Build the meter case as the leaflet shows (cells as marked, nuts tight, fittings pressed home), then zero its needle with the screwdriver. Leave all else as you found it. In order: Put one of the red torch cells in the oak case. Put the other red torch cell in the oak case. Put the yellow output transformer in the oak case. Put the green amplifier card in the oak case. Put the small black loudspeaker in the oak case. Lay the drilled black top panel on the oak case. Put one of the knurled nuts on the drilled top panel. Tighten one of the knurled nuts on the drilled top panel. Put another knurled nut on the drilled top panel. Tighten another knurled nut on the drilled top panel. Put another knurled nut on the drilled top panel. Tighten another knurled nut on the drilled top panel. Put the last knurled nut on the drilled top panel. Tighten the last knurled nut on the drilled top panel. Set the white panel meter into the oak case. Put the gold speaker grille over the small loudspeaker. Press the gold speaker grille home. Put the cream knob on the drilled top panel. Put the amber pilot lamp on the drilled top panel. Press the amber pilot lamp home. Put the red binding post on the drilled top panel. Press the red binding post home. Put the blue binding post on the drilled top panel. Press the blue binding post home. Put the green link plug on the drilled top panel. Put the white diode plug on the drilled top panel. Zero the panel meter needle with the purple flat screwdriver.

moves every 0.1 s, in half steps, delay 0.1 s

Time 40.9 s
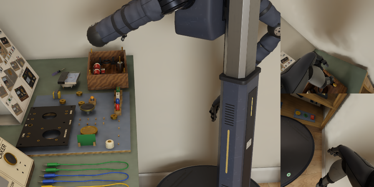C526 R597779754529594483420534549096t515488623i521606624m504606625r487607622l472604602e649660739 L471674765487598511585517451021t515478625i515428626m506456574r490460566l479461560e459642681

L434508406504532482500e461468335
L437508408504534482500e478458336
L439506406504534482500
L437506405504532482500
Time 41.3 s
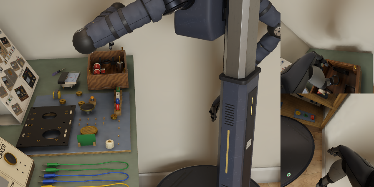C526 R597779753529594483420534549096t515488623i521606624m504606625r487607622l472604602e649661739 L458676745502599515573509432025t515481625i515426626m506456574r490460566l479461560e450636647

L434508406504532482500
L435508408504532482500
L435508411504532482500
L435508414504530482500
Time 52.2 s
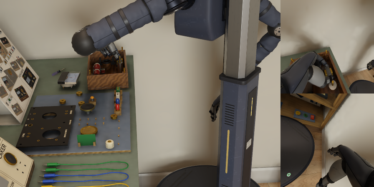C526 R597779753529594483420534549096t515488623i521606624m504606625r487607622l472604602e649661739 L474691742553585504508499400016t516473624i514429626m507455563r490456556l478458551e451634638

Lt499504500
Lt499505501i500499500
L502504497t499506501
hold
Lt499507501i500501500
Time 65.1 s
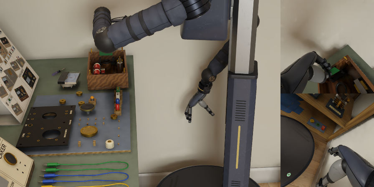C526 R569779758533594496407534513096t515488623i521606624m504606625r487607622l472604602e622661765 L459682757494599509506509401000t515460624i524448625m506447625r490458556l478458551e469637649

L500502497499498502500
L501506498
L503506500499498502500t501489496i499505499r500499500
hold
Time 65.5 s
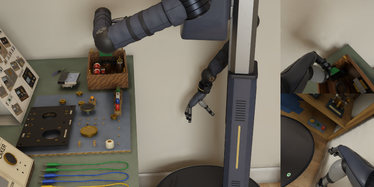C526 R569779758533594496407534513096t515488623i521606624m504606625r487607622l472604602e622661765 L459683756493599508507508401000t515460624i524448625m506447625r490458556l478458551e469637649

hold
hold
L500500500501500498500
L502500501
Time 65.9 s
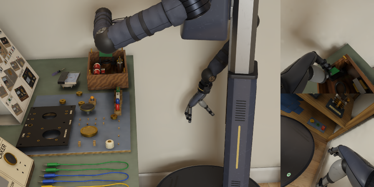C526 R569779758533594496407534513096t515488623i521606624m504606625r487607622l472604602e622661765 L459684757492599508508508401000t515460624i524448626m506447625r490457556l478458551e469637649

L503500500503500500500e498496496
hold
L498498499
hold
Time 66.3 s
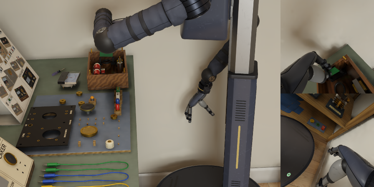C526 R569779758533594496407534513096t515488623i521606624m504606625r487607622l472604602e622660765 L459684757493599509508510401000t515460624i524448626m506447625r490457556l478458551e469637649

hold
L500500500501498498500
L499500502503496500500
hold
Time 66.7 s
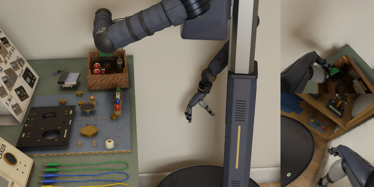C526 R569779758533594496407534513096t515488623i521606624m504606625r487607622l472604602e622660765 L459684757493599510509510401000t515460624i524448626m506447625r490457556l478458551e469637649

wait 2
L501502498
L502504497
L501506498
L500506500
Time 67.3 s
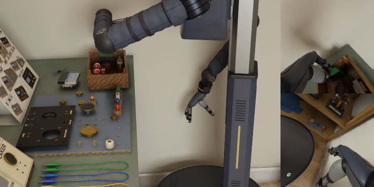C526 R569779758533594496407534513096t515488623i521606624m504606625r487607622l472604602e622660765 L459684757493599510510511401000t515460624i524448626m506447625r490457556l478458551e470637648

L503504500501500498500
L503502500
L500502500501500496500
L496504499501500493500
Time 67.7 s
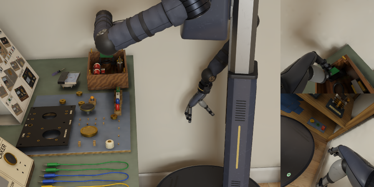C526 R569779758533594496407534513096t515488623i521606624m504606625r487607622l472604602e622660765 L459685757494599511510511401000t515460624i524448626m506447625r490457556l478458551e470638648

L497502500501500493500
hold
L500500500
hold
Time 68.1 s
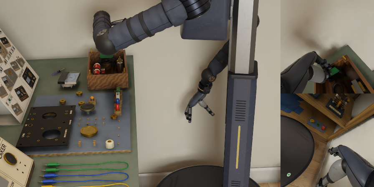C526 R569779758533594496407534513096t515488623i521606624m504606625r487607622l472604602e622660765 L459685757498599511510511401000t515460624i524448626m506447625r490457556l478458551e470638648

hold
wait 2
L498500499
hold
hold
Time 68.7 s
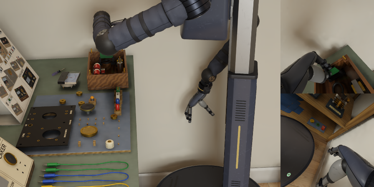C526 R569779758533594496407534513096t515488623i521606624m504606625r487607622l472604602e622660765 L459686757498599511510511401000t515460624i524448626m506447625r490457556l478458551e470638648

hold
L500510500500500497500
L498518499
L498514499
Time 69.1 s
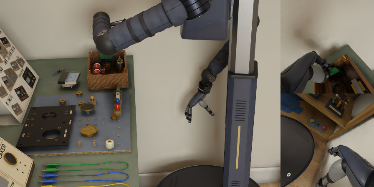C526 R569779758533594496407534513096t515488623i521606624m504606625r487607622l472604602e622660765 L459688756499599511510511401000t515460624i524448626m506447625r490457556l478458551e471639648

hold
hold
hold
L501500498t501495498i499503499m500502499
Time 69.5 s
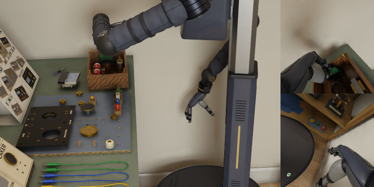C526 R569779758533594496407534513096t515488623i521606624m504606625r487607622l472604602e622660765 L459688756499599511510511401000t515460624i524448626m506447625r490457556l478458551e471639648

L501500496t501500500i500501500m500501500
Lt500501500i500498500m500498500
L500498497t500503500i500497500m500497500
L501484498t500504500i500495500m500496499
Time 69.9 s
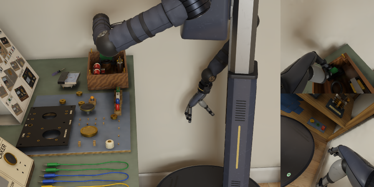C526 R569779758533594496407534513096t515488623i521606624m504606625r487607622l472604602e622660765 L459688756499599511510511401000t515462624i524447626m507445625r490457556l478458551e471639648

L500468497t500505500i499495498m500495500r500501502l500501501
L498460499t500503500i500491498r500500504l501503503
L500462500i500491498r500501504l500501504
L502476501i501495500r500503504l500501503
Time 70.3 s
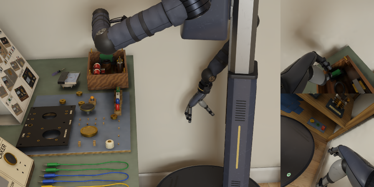C526 R569779758533594496407534513096t515488623i521606624m504606625r487607622l472604602e622660765 L459682756499599511510511401010t515466624i523442625m507440625r490457559l478460553e469637647

L500490500i500500501r500503504l500499504
Lr500501504l501501504
Lr500500504l501501504
L499500494t500505501i500496500m500495500r500500502
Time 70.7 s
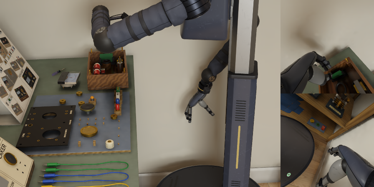C526 R569779758533594496407534513096t515488623i521606624m504606625r487607622l472604602e622660765 L459679756499599511510511401011t515466624i524439626m507440625r490460564l478460558e469636647

L496500469498506499500t500513501i500487500m500487500r500500502
L492502435498510499500t500521500i500480500m500479500
L490502409499514502500t500524500i500477500m500477500
L488502395497516500500e499490408
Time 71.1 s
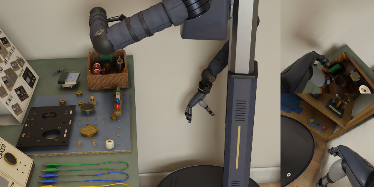C526 R569779758533594496407534513096t515488623i521606624m504606625r487607622l472604602e622660765 L458680747499599510505510401042t515481625i524424626m507424626r490460566l479461559e468636641

L488502392497516500500e503484406
L488502392497516500500
L489504390496516499500
L489502390496516499500
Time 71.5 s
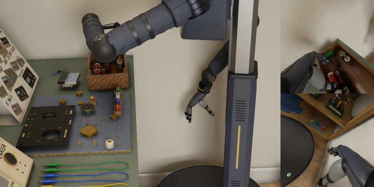C526 R569779758533594496407534513096t515488623i521606624m504606625r487607622l472604602e622660765 L455680720500600508492508401067t515494625i524412626m507413625r490460566l479461559e470633616

L488502392496518499500
L488504392496518499500
L488504392496516499500
L488502392496516499500
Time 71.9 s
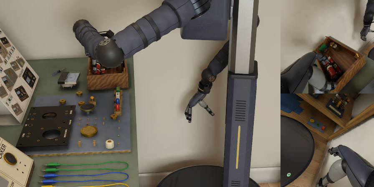C526 R569779758533594496407534513096t515488623i521606624m504606625r487607622l472604602e622660765 L453681699500600506481506402067t515494625i524412626m507413625r490460566l479461559e475631603

L488502392497516500500e532478436
L486502391497516500500
L486502391496516499500
L488502392496516499500
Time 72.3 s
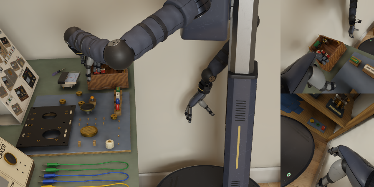C526 R569779758533594496407534513096t515488623i521606624m504606625r487607622l472604602e622661765 L450681673500600504468503405067t515494625i524412626m507413625r490460566l479461559e484627586

L488504392496516499500
L490504393497516500500
L489504400497516500500e527480468
L490504411497514500500e517480478
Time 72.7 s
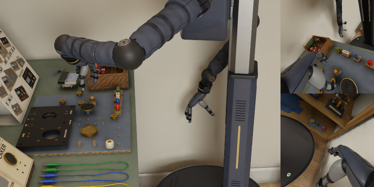C526 R569779758533594496407534513096t515488623i521606624m504606625r487607622l472604602e622661765 L448682652500600502459502409067t515494625i524412626m507413625r490460566l479461559e490624579

L492512438497510500500
L495522464
L498516483497502500500
hold
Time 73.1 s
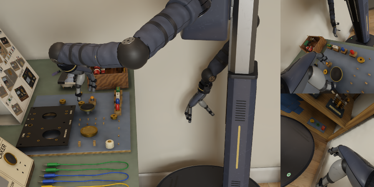C526 R569779758533594496407534513096t515488623i521606624m504606625r487607622l472604602e622661765 L446685640500600501453500412067t515494625i524412626m507413625r490460566l479461559e494622575

hold
hold
hold
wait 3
L503520502
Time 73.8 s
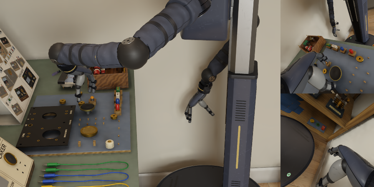C526 R569779758533594496407534513096t515488623i521606624m504606625r487607622l472604602e622661765 L446685640500600500453500412067t515494625i524412626m507413625r490460566l479461559e494622575

L505542504
L504546501500500497500
L503538500
L500532500
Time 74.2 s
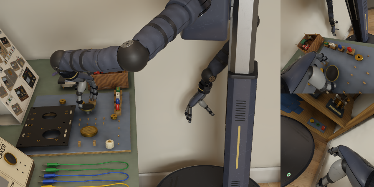C526 R569779758533594496407534513096t515488623i521606624m504606625r487607622l472604602e622661765 L447692641501600500453500412067t515494625i524412626m507413625r490460566l479461559e493624576

L500528500
L500516500
hold
hold
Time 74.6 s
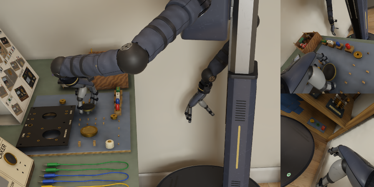C526 R569779758533594496407534513096t515488623i521606624m504606625r487607622l472604602e622661765 L447697640501600500453500412067t515494625i524412626m507413625r490460566l479461559e493627578

hold
Lt500492500i500507500m500508500
Lt500489500i500511500m500512500
Lt500489500i500511500m500512500
Lt500496500i500505500m500505500
Li500501499m500502499
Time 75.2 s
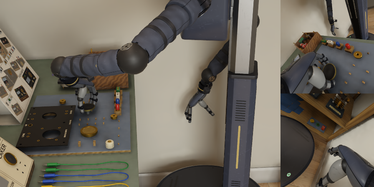C526 R569779758533594496407534513096t515488623i521606624m504606625r487607622l472604602e622661765 L447697640501600500453500412052t515488625i524421626m507421626r490460566l479461559e493627578

Lt501487498i499504499m499505498r500500498l500499498
Lt501478497i499508499m499509498r500500497l501500497
Lt501478496i499510499m500510497
L502484501t501477496i499512498m500512497r500500497l501499498
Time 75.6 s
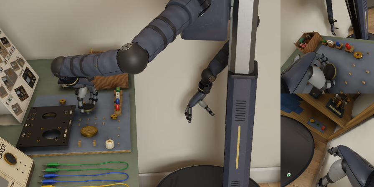C526 R569779758533594496407534513096t515488623i521606624m504606625r487607622l472604602e622661765 L447697640501600500453500412051t515487624i524421625m506421625r490460564l479461558e493627578

L502456504m500513497r500500497l500500498
L502434514l500500498
L504426531r500500497l500500498
L507438556e483482509
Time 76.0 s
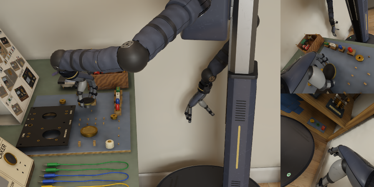C526 R569779758533594496407534513096t515488623i521606624m504606625r487607622l472604602e622661765 L447687643501600500453500412050t515487624i524422625m506422625r490460561l479461555e493623576

L507458582i499511499r500499497l500499498
L511478597500500500500
L513492604
L513496604t500477496r499499498l500499498
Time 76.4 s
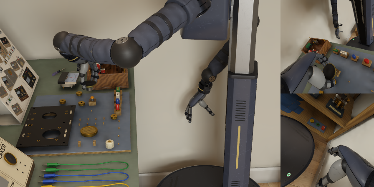C526 R569779758533594496407534513096t515488623i521606624m504606625r487607622l472604602e622660765 L449679660501600500453500412050t515487624i524421625m506422625r490459558l479460553e485625584

L513498604e457514558
L513498604
L513498604r500498499
L513496604
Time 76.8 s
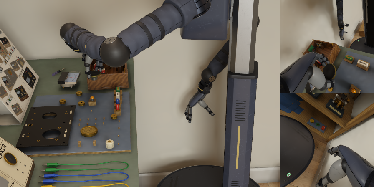C526 R569779758533594496407534513096t515488623i521606624m504606625r487607622l472604602e622660765 L452679680501600499453500412050t515486624i524422625m506422625r490459556l478459551e478627594

L513498604
L514498602e467504578
L513498604
L511496603
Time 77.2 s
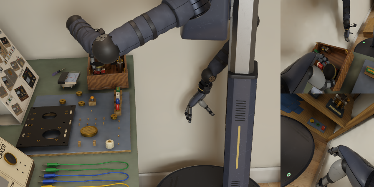C526 R569779758533594496407534513096t515488623i521606624m504606625r487607622l472604602e622660765 L454679703501600499453500412050t515486624i524422625m506422625r490457556l478459551e471630611

L513496604
L513496604
L514498602
L512504595e497496589
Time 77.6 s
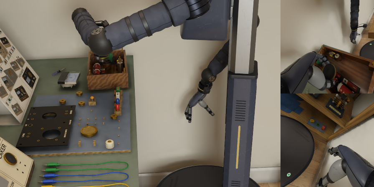C526 R569779758533594496407534513096t515488623i521606624m504606625r487607622l472604602e622660765 L457678728501600499453500412050t515486624i524422625m506422625r490457556l478459551e466631636

L510512584e503498578
L508522562e507506559
L505532532
L501528511
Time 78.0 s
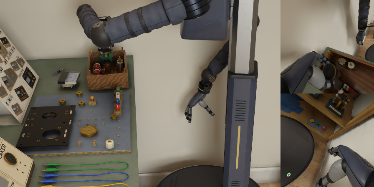C526 R569779758533594496407533513096t515488623i521606624m504606625r487607622l472604602e622661765 L459681743501600499453500412050t515486624i524422625m506422625r490457556l478459551e467631648

L500514500502500501500
hold
hold
hold
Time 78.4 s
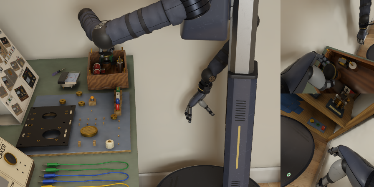C526 R569779758533594496407534513096t515488623i521606624m504606625r487607622l472604602e622661765 L459685744500600500453500412050t515486624i524422625m506422625r490457556l478459551e468633650

L499506502
L499512502
L500512500
L500510500
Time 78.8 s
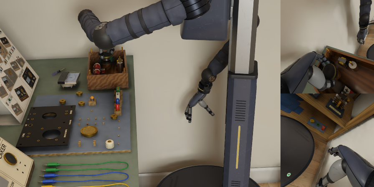C526 R569779758533594496407534513096t515488623i521606624m504606625r487607622l472604602e622661765 L459687745500600500453500412050t515486624i524422625m506422625r490457556l478459551e468634650

hold
L498502499
L500500497
L501502498
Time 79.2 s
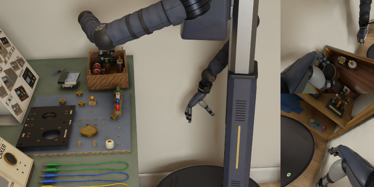C526 R569779758533594496407534513096t515488623i521606624m504606625r487607622l472604602e622661765 L459688745500600500453500412050t515486624i524422625m506422625r490457556l478459551e468634650

hold
L500500503
hold
L500500500
